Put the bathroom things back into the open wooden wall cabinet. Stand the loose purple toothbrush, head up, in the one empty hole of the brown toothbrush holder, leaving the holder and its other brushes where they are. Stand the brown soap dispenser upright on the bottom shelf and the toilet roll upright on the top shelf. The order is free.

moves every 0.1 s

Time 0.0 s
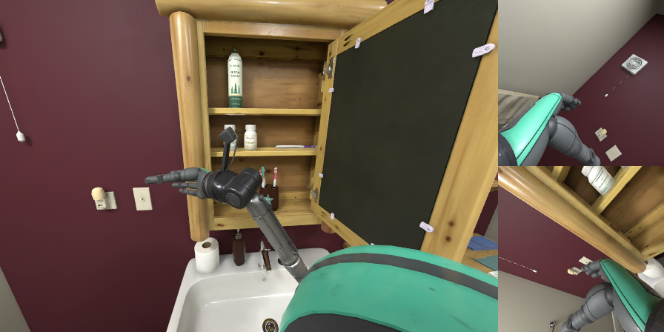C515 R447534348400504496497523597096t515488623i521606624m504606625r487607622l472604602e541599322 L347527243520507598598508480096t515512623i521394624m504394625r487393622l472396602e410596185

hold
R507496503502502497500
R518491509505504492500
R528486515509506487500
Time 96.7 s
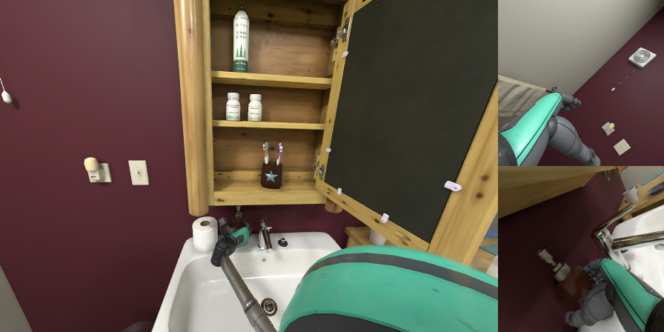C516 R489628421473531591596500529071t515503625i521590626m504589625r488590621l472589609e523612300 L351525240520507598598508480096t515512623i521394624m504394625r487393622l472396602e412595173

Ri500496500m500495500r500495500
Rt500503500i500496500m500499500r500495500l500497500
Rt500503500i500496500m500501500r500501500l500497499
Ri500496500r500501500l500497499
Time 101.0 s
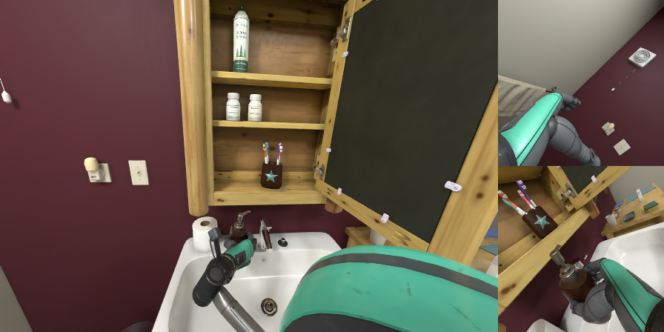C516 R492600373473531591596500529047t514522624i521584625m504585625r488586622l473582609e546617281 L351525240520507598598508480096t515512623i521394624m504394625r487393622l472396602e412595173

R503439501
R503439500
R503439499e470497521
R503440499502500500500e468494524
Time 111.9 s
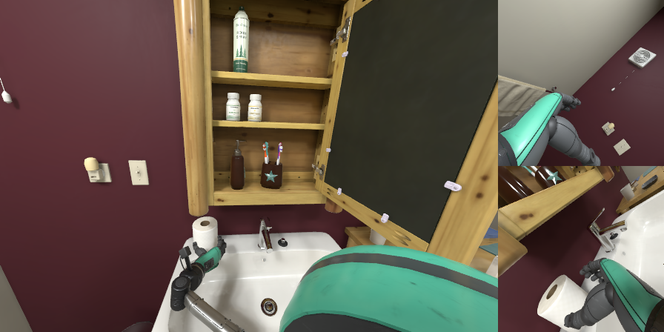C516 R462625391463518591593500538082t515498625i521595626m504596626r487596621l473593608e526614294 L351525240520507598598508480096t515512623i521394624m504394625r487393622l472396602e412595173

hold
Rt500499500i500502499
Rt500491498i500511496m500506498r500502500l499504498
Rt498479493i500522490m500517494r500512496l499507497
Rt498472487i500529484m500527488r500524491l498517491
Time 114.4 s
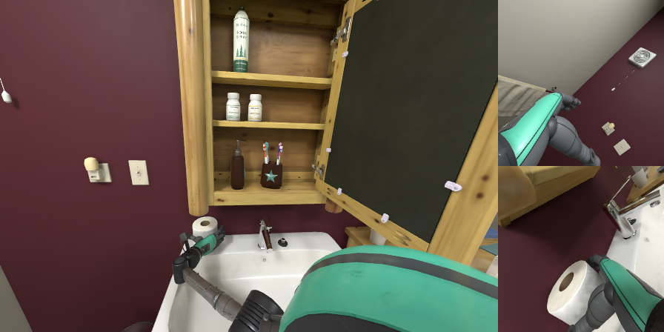C516 R453630413463517591593500538096t515469611i521625612m504625613r487626609l470621588e508602308 L351525240520507598598508480096t515512623i521394624m504394625r487393622l472396602e412595173

hold
hold
Rt500505503i500495504m500496504r500495504l501495505
hold
Ri500495504m500495504r500495504
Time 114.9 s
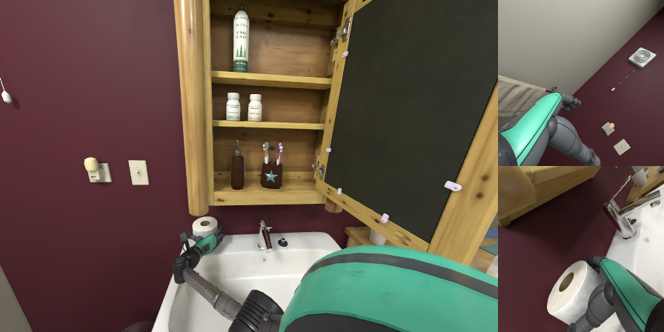C516 R453630414463517591593500538096t515473614i521620615m504622616r487622612l471617592e508602308 L351525240520507598598508480096t515512623i521394624m504394625r487393622l472396602e412595173

Ri500495504m500494504r500495504l501496504
Rt500501501i500495504m500494504r500495504l501496504
Rt500500501i500494504m500495504r500494504l500496504
Rt500495497i500493504m500495503r500494504l500495504
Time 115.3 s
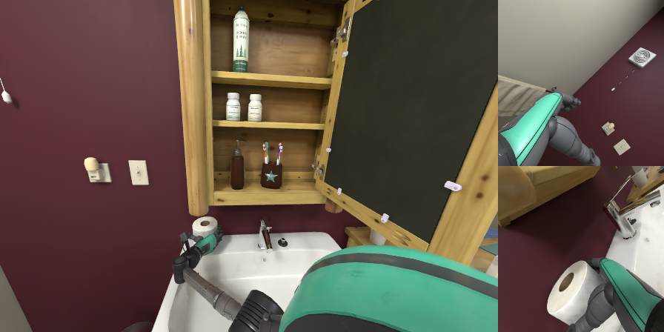C516 R453630414463517591593500538096t515474615i521614620m504615621r487615617l472612597e508602308 L351525240520507598598508480096t515512623i521394624m504394625r487393622l472396602e412595173

Ri500493504m500494503r500494503l500496503
Rm500494503r500494503l500496503
Ri500500499m500495503r500494503l500494504
Ri500502499m500495502r500495502l500493504
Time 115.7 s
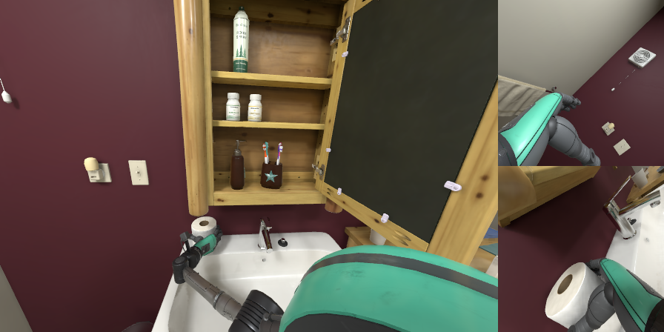C516 R453630414463517591593500538096t515469612i521610622m504608625r488608621l472606601e508602308 L351525240520507598598508480096t515512623i521394624m504394625r487393622l472396602e412595173

Rm500495501r500495501
Rm500495501r500495500l500498501
Rt500502501i500497501m499500500r500498500
Rt500508505i500493503m500498501r500498500l500500501
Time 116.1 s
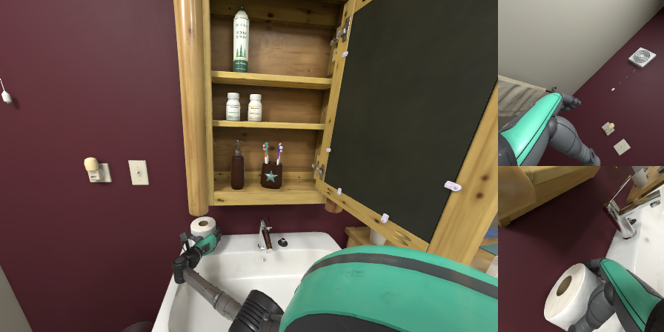C516 R453630414463517591593500538096t515470612i521610622m504605625r488604621l472602603e508602308 L351525240520507598598508480096t515512623i521394624m504394625r487393622l472396602e412595173

Rt500514508i500489504m500497501
Rt500516508i500490503m500495501
Rt500512505r500496501
Rt500512504i500491503m500491500r500494501l500498501
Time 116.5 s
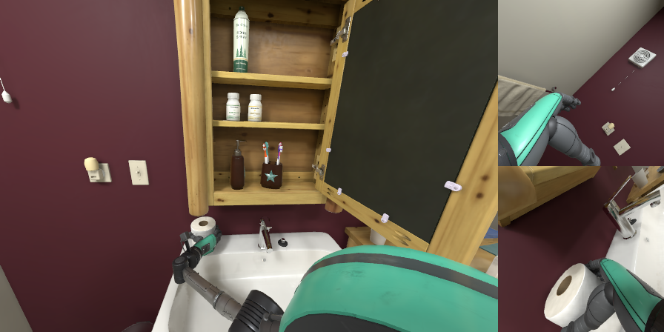C516 R453630414463517591593500538096t516483620i521603624m504603626r488602621l473600605e508602308 L351525240520507598598508480096t515512623i521394624m504394625r487393622l472396602e412595173

Ri500489504m500489500r500494501
Rt499509502l500498501
Ri500487503r500495501
Rt498509502i499489503
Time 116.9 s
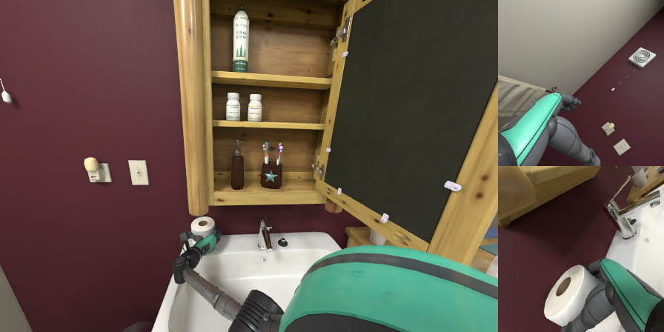C516 R453630414463517591593500538096t516484621i521601626m504598626r488598622l473597606e508602308 L351525240520507598598508480096t515512623i521394624m504394625r487393622l472396602e412595173

R500498499m500495500
R502490493499501500500e510506498
R506482484t499511502i500490501m500492499l499498501
R514479470499501500500t500513502i500489501r500498500l499497502
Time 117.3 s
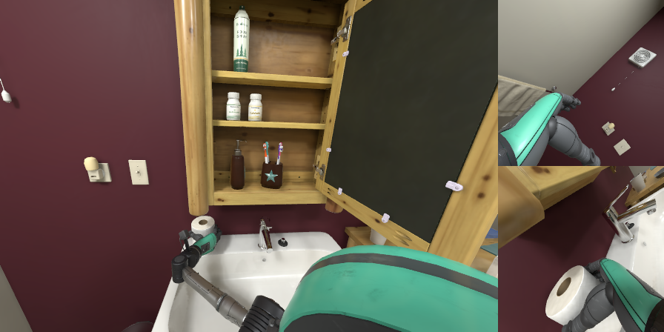C516 R454627411464518591593500537096t515485621i521598627m504597626r487597623l473597606e512605307 L351525239520507598598508480096t515512623i521394624m504394625r487393622l472396602e412595173

R521480458500501500500
R525482452501502500500
R525482451501502501500t499509501m501490500r500496500e534517472
R524483452501502501500e532513473
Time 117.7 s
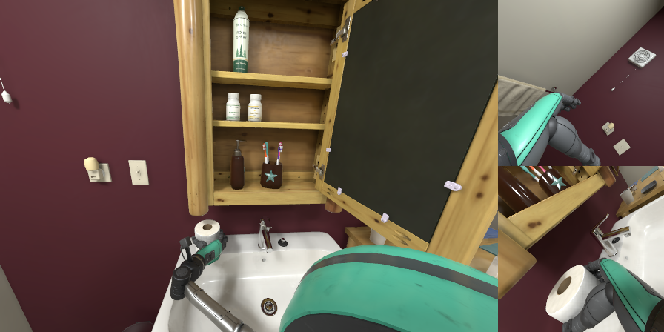C516 R464619391465518592594501535093t515488622i521597626m504596625r487596622l472594607e526614296 L351525240520507598598508480096t515512623i521394624m504394625r487393622l472396602e412595173

R524483452501502500500e530510474
R525484452501503500500r500496500e528509473
R525482453e527506474
R523475456501503500500e523504477
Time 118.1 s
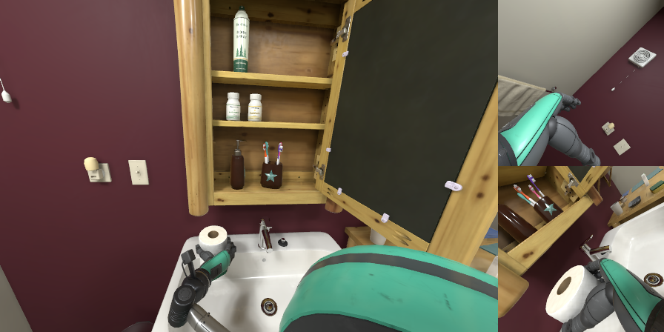C516 R474612372468518593594500533093t516488622i521596626m504596625r487596622l472594607e538617285 L351525240520507598598508480096t515512623i521394624m504394625r487393622l472396602e412595173

R521465462501503500500r500495501e517501482
R517455475501503500500e506501492
R511447489501503501500e494500503
R506442501501503500500e482500513
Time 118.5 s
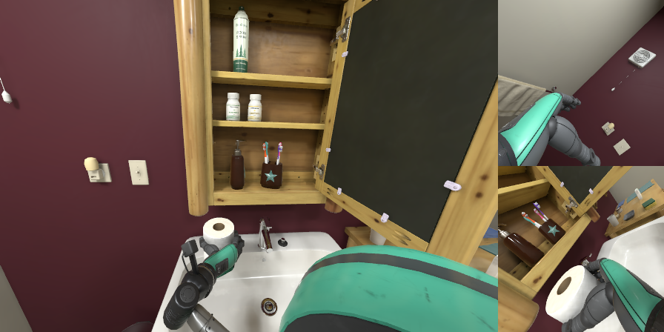C516 R480593364471518594596500529093t516488622i521596626m504596625r487595622l472594607e541618281 L351525240520507598598508480096t515512623i521394624m504394625r487393622l472396602e412595173

R502440509501503500500e473497520
R502440512501503500500e469495524
R503440512e467492527
R505441511500502500500e467490528
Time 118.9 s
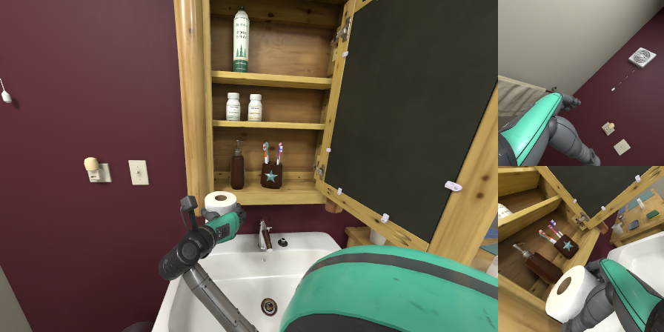C516 R481572368474518595596500527093t516488622i521596626m504595625r487595622l472594607e530616290 L351525240520507598598508480096t515512623i521394624m504394625r487393622l472396602e412595173

R507441511500502500500e467486530
R509441510501502500500e469482530
R512442510e471479531
R515443509501501500500e473477531
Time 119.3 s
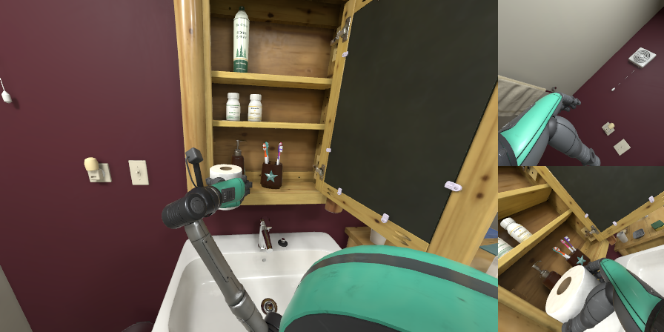C516 R485546373476518595597500524093t516488622i521596626m504595625r487595622l472594607e517609302 L351525239520507598598508480096t515512623i521394624m504394625r487393622l472396602e412595173

R518443509e474473531
R520444508501501500500e477470531
R523444508e474468526
R525446508e470466520
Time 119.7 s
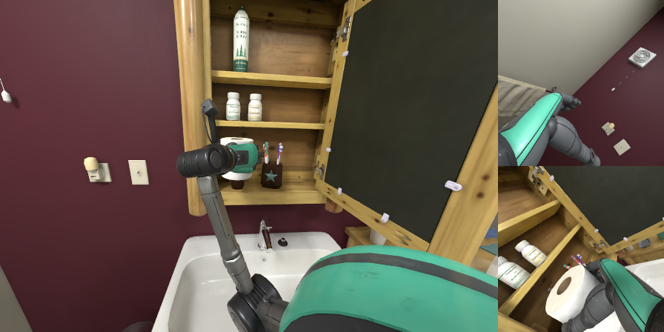C516 R493523376477518596597500523093t516488622i521596626m504595625r487595622l472594607e506597314 L351525239520507598598508480096t515512623i521394624m504394625r487393622l472396602e412595173

R526446507e473462519
R526446507e481458523
R527446507e483454522
R527447507e479452516
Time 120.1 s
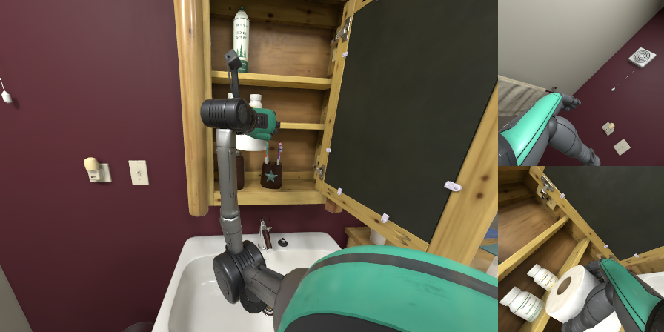C516 R503502380476518595597500524093t516488622i521596626m504595625r487595622l472594607e497581322 L351525240520507598598508480096t515512623i521394624m504394625r487393622l472396602e412595173

R526447507
R526446507t497509501m501492501r501496500
R526446507
R527446507
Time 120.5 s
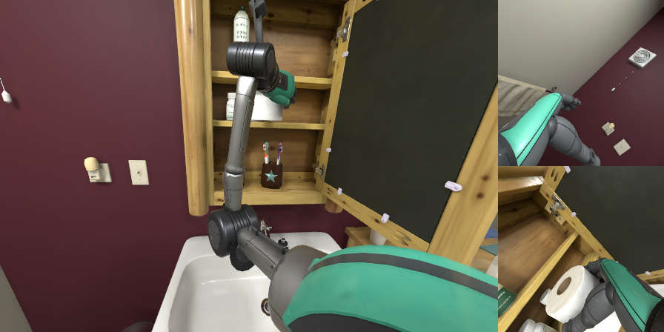C516 R513480383476518595597500524093t515488622i521596626m504596626r488596622l472594607e492560329 L351525240520507598598508480096t515512623i521394624m504394625r487393622l472396602e412595173

R526446507
R527446507
R526446507501501500500
R524447506501502500500e515448501
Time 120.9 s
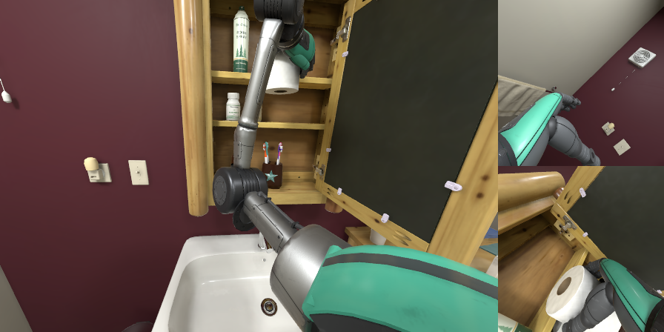C516 R523459387477518596597500524093t515488622i521596626m504596626r488596622l472594607e495537332 L351525240520507598598508480096t515512623i521394624m504394625r487393622l472396602e412595173

R520448505501503500500e517450498
R514453504501505500500
R507460502500507500500t499509501i500493501r500495501
R502470501501506500500
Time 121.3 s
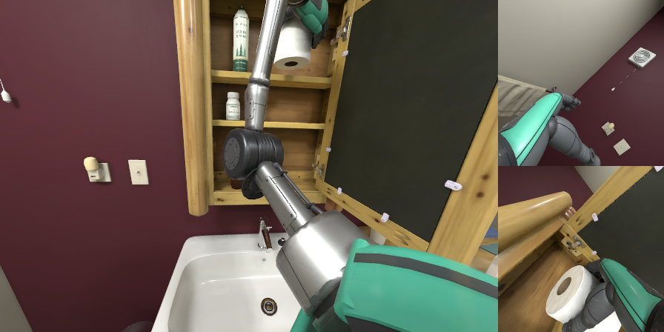C516 R529442388483519597598500517093t515488622i521596626m504596626r488596622l472594607e501518330 L351525239520507598598508480096t515512623i521394624m504394625r487393622l472396602e412595173

R500482500501504500500
R500492500
hold
hold
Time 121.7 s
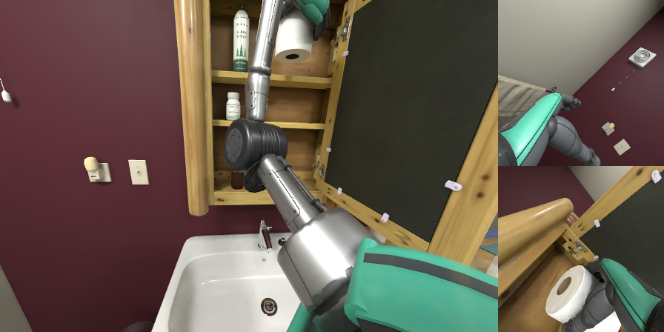C516 R529437388486518597599500514093t515488622i521596626m504596626r488595623l472594607e502514328 L351525239520507598598508480096t515512623i521394624m504394625r487393622l472396602e412595173

hold
hold
R498500510501500500500
R497501521
R497503532502500501500
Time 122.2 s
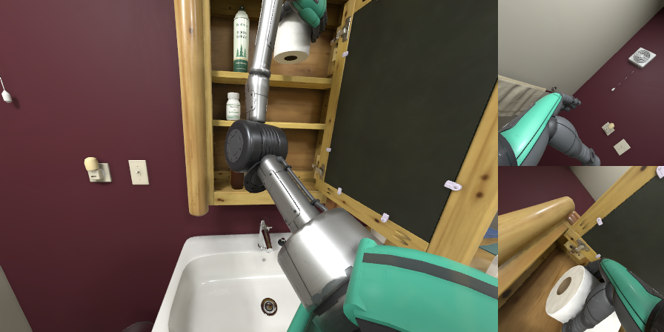C516 R528438392486517598599500514093t515488622i521596626m504596626r488595623l472594607e503514329 L351525239520507598598508480096t515512623i521394624m504394625r487393622l472396602e412595173

R497503536
R496504538502500500500
R496503536502500500500
R496504531502500500500
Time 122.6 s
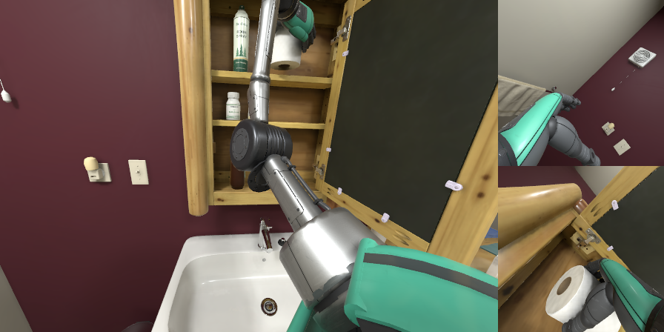C516 R526440407486515598599500514093t515488622i521596626m504596626r488595623l472594607e505514330 L351525239520507598598508480096t515512623i521394624m504394625r487393622l472396602e412595173

R498505526
R498507522501500500500
R498507518
R498506513
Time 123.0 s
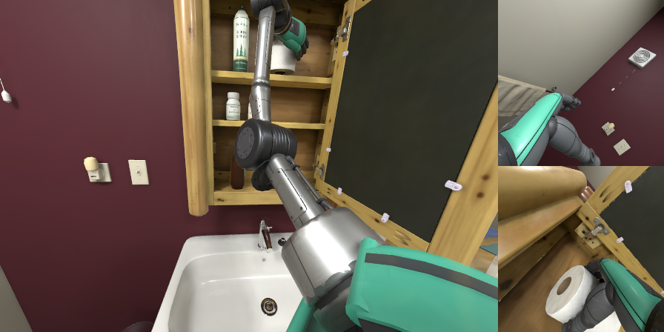C516 R525442417486514598599500514093t515488622i521596626m504596626r488595623l472594607e507514331 L351525239520507598598508480096t515512623i521394624m504394625r487393622l472396602e412595173

R500503509
R500501504
hold
Rt499509502i500492501m500492500r500496500
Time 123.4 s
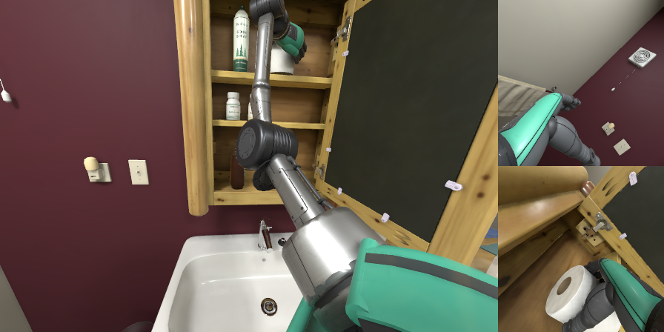C516 R525443419486514598599500514093t515488622i521596626m504596626r488595623l472594607e508514331 L351525239520507598598508480096t515512623i521394624m504394625r487393622l472396602e412595173

hold
hold
R500501500
R500502500
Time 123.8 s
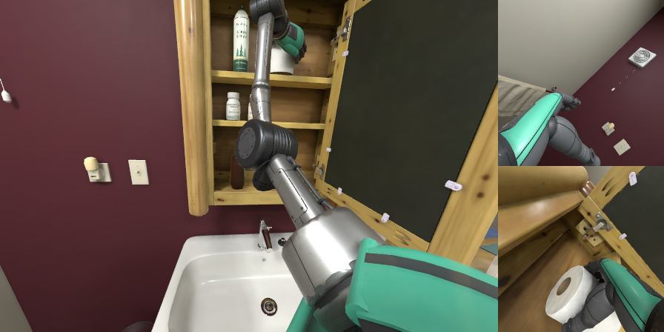C516 R525443419486514598599500514093t515487622i521595626m504595626r488595622l472594607e508514331 L351525239520507598598508480096t515512623i521394624m504394625r487393622l472396602e412595173

R501504500
R501504499e502508504
R500505499
R500504499
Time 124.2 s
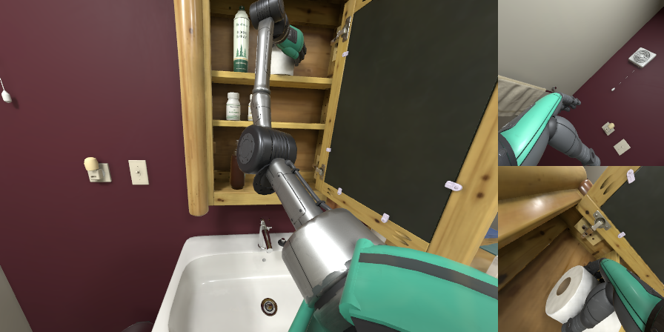C516 R525445419486513598599500514093t516487622i521595626m504595626r488595622l472594607e508517332 L351525239520507598598508480096t515512623i521394624m504394625r487393622l472396602e412595173

R500505500
R500498500
hold
hold
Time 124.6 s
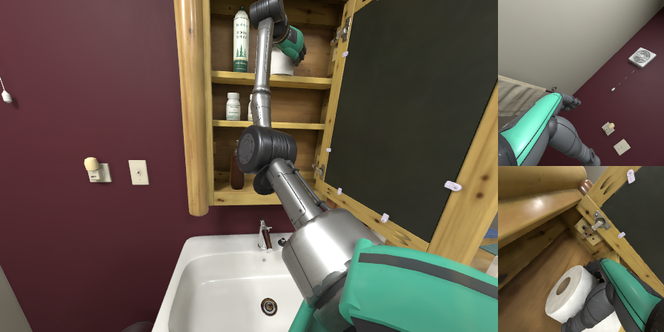C516 R525445419486514598599500514093t516487622i521595626m504595626r487595622l472594607e508517332 L351525239520507598598508480096t515512623i521394624m504394625r487393622l472396602e412595173

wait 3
Rt499505501i500497501m500496500r500498500
R500500500t501500500i501500500m500499500r500499500
Rt500499500i500501500m500501500r500501500l500501500
Rt500498500i500501500m500501500r500502500l500502499
Rt500499500i500502500m500502500r500502500l500503499
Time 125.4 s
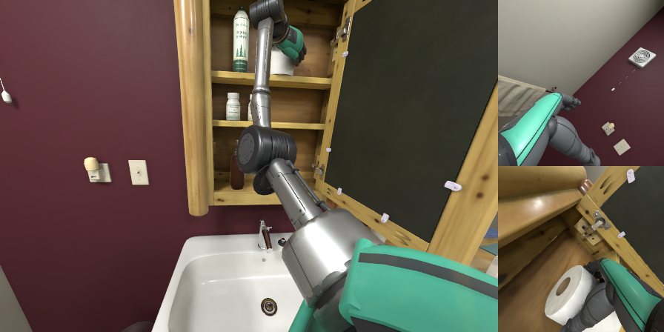C516 R525445419486514598599500514096t516483621i521598626m504598626r487597622l472594607e508517332 L351525239520507598598508480096t515512623i521394624m504394625r487393622l472396602e412595173

Rt500499500i500502500m500503500r500503500l500503499
Rt500498499i500509497m500511499r500510499l500508496
Rt499494496i500516493m500517495r500515496l500513492
Rt499489492i500521487m500518491r500518492l500517489
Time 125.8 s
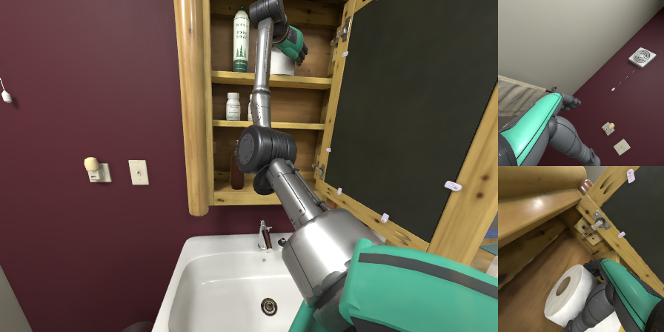C516 R525445419486514598599500514096t516480620i521607623m504608625r487607621l472602603e508517332 L351525239520507598598508480096t515512623i521394624m504394625r487393622l472396602e412595173

Rt498488491m500512491r500516490l499517487
Rt499493495m500509493
Rt500498498i500503498r500506496l499506495
hold
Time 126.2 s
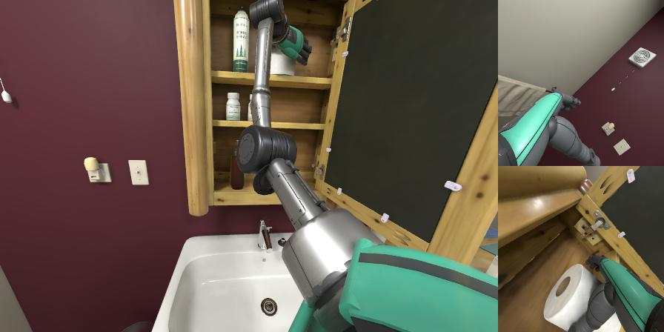C516 R525445419486514598599500514096t515470612i521623613m504623614r487624611l471619591e508517332 L351525239520507598598508480096t515512623i521394624m504394625r487393622l472396602e412595173

Rt501501500
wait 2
R502499489
R503499478
R504499466
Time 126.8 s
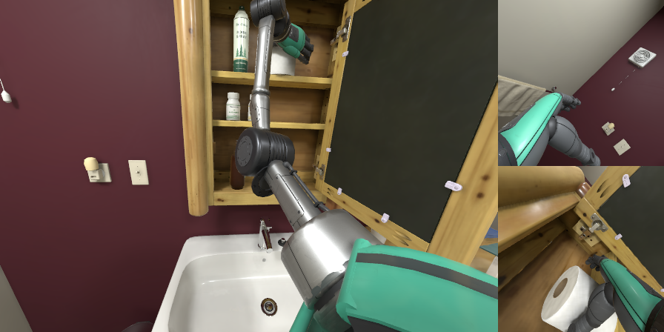C516 R526445415486514598599500514096t515471612i521623613m504623614r487624611l471618591e506518332 L351525239520507598598508480096t515512623i521394624m504394625r487393622l472396602e412595173

R505499459
R506499456
R507500456
R506500458
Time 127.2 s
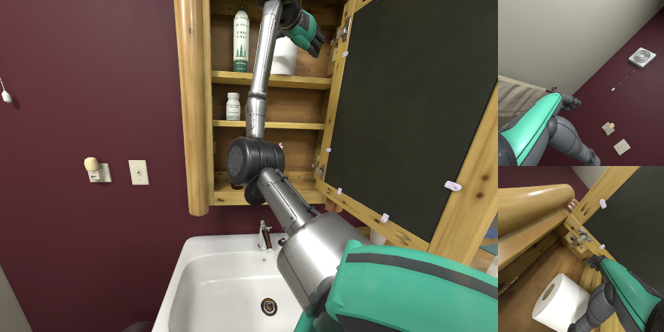C516 R528445399486513598599500514096t515471612i521623613m504623614r487624611l471619591e502523332 L351525240520507598598508480096t515512623i521394624m504394625r487393622l472396602e412595173

R506500462e496503499
R504499471
R503499482
R502499492
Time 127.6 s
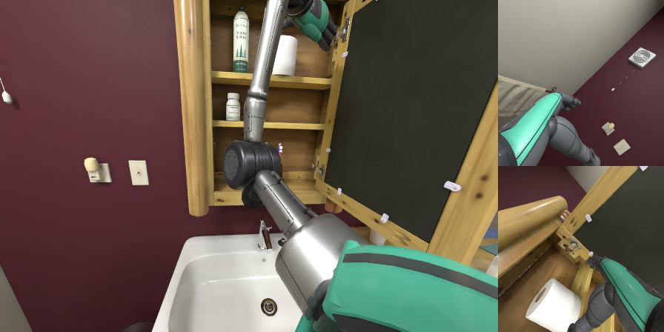C516 R530445387486513598599500514096t515471612i521623613m504623614r487624611l471619591e501524332 L351525240520507598598508480096t515512623i521394624m504394625r487393622l472396602e412595173

R501500498
R500500500
hold
hold
